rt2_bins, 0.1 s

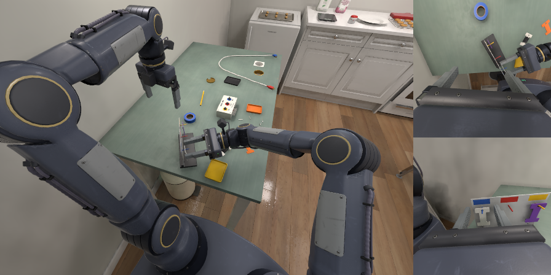R 329 278 96, -60 78 -19, 79 61 0, 54. L 377 394 254, 0 0 -100, 0 -100 0, 110. Camera 40 39 620, 55 30 -78, 48 -88 0

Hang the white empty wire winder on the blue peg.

0 128 128 128 128 128 128 130 128 128 128 128 128 128 0
